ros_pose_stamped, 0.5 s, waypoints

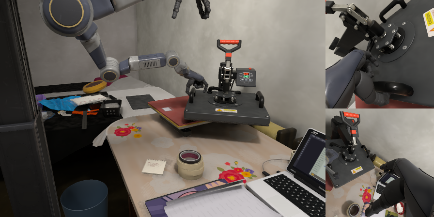R 490 63 1340, 0 0 -100, 100 0 0, 96, tips 15 -12 123, 21 106 124, 4 106 125, -13 107 122, -28 104 102. L 644 279 965, 16 15 -98, -99 5 -15, 43, tips 17 -7 118, 15 -87 120, 6 -44 74, -10 -40 66, -21 -39 60. Camera 105 -810 1327, 29 89 -35, 95 -31 0
right_pose: {position: {x: 0.4897, y: 0.0632, z: 1.3403}, orientation: {x: -0.707, y: -0.707, z: 0.001, w: 0.000}}
right_gripper: {position: 0.0960}
right_thumb: {thumb_x: 0.0149, thumb_y: -0.0120, thumb_z: 0.1231}
right_index: {index_x: 0.0211, index_y: 0.1056, index_z: 0.1242}
right_middle: {middle_x: 0.0039, middle_y: 0.1063, middle_z: 0.1253}
right_ring: {ring_x: -0.0126, ring_y: 0.1067, ring_z: 0.1216}
right_little: {little_x: -0.0282, little_y: 0.1043, little_z: 0.1022}
left_pose: {position: {x: 0.6442, y: 0.2787, z: 0.9652}, orientation: {x: -0.688, y: 0.717, z: -0.003, w: 0.109}}
left_gripper: {position: 0.0434}
left_thumb: {thumb_x: 0.0167, thumb_y: -0.0067, thumb_z: 0.1183}
left_index: {index_x: 0.0155, index_y: -0.0866, index_z: 0.1196}
left_middle: {middle_x: 0.0061, middle_y: -0.0436, middle_z: 0.0741}
left_ring: {ring_x: -0.0097, ring_y: -0.0404, ring_z: 0.0664}
left_little: {little_x: -0.0215, little_y: -0.0390, little_z: 0.0597}

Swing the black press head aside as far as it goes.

right_pose: {position: {x: 0.4907, y: 0.0632, z: 1.3401}, orientation: {x: -0.707, y: -0.707, z: 0.001, w: 0.000}}
left_pose: {position: {x: 0.6895, y: 0.2155, z: 0.9680}, orientation: {x: -0.745, y: 0.662, z: -0.030, w: 0.078}}
left_gripper: {position: 0.0393}
left_thumb: {thumb_x: 0.0190, thumb_y: -0.0104, thumb_z: 0.1176}
left_middle: {middle_x: 0.0057, middle_y: -0.0432, middle_z: 0.0742}
left_ring: {ring_x: -0.0097, ring_y: -0.0406, ring_z: 0.0665}
left_little: {little_x: -0.0213, little_y: -0.0390, little_z: 0.0597}
